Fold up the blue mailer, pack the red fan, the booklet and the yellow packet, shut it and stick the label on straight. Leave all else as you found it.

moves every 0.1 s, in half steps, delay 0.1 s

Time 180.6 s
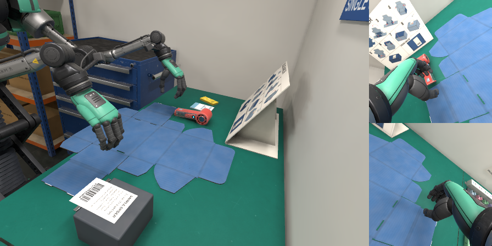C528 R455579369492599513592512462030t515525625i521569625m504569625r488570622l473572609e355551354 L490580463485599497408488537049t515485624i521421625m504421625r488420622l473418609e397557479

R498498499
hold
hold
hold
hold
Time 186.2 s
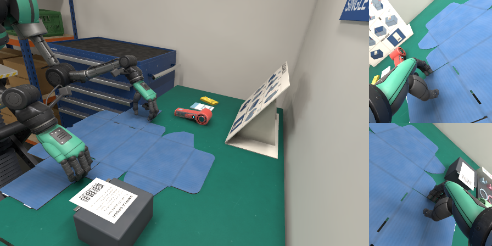C528 R434601366491599513596512475029t515524625i521569625m503569625r488570622l473572609e333567346 L463600450493599493410496542050t515486624i520421625m504421625r491469590l480466583e369580484

R496490537507444498500 L431484481479526475500r497476524l496478520e426520569
R497496539507442498500 L427488480478526477500t500502500r498462526l494471522
R498498537508442496500 L427488482478526477500r499469517l496470512e417514546
R501498537508442496500 L428488484477526474500r499477508l497474506e418504557
R501498537507442498500 L427490485477528474500r499486503l499483501e419496556
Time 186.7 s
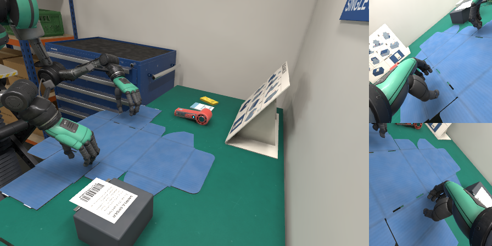C528 R433600375487598513596509526030t515524625i521569625m504569625r488570622l473572609e335565344 L445596445511596475424525560054t515488624i521418625m504419625r488428620l473427609e348583499

R503496538507442498500 L426490487479528475500r499490502l500491500
R504498539507444498500 L426492487479526475500l500494500
R504498539507444498500 L426492487479526475500r500497501
R506498538507442498500 L426492487479526475500e427484524
R507498539507442498500 L426494490479526475500r500499500e432482517
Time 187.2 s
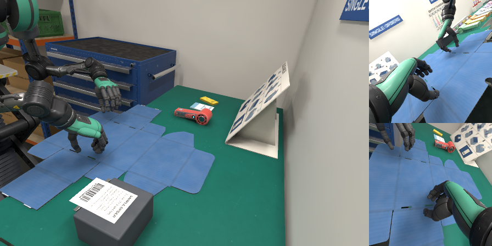C528 R434599385482598510571505571030t515524625i521569625m504569625r488570622l473572609e345559349 L426593440523586454449551569055t515488624i521418625m504419625r487418622l473416610e328580508

R508500537507446498500 L425498491479526475500e433480510
R508504535507450498500 L423504494479524478500e434476509
R506512525504464498500 L424518498479518481500e439472515
R502520514501482498500 L429540505482512488500e444468522
R499524502 L447556506485506493500e462478513
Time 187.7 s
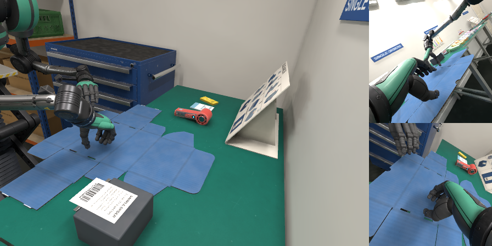C528 R436602393480598508541501591030t515524625i521569625m504569625r488570622l473572609e356552358 L408596439528571435472571565055t515488624i521418625m504419625r487418622l473416610e311574512

R500520500 L469564501490502497500e486492502
R500520497 L505554491
R501520498 L539528480
R501518498 L549492478
R500518497 L534456483506500502500
